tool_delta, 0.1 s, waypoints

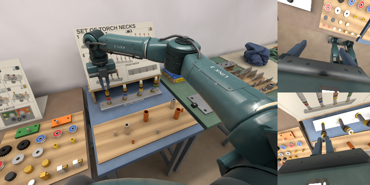R -155 353 452, 0 100 0, 92 0 38, 13. L -448 247 28, 0 100 0, 91 0 41, 110. Base. Head -24 41. Camera 1314, 0 65 76, 100 0 0

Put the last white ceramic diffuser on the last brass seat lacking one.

R500500509500500499494 L500500500 B500499500 E502500
